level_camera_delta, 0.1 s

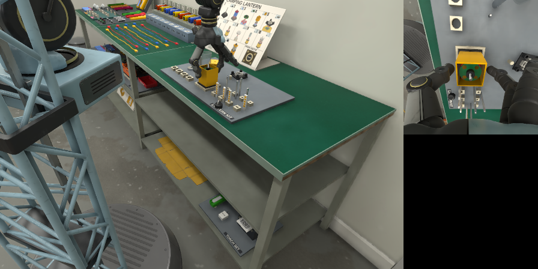R 36 406 987, 2 100 1, 83 -3 56, 74, tips 0 -49 175, 30 122 159, 0 47 178, -30 123 159. Camera 1288, 1 60 80, 100 -2 0

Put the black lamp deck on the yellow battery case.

R500483500500499500484t500510487i500503497m500491488r500502498
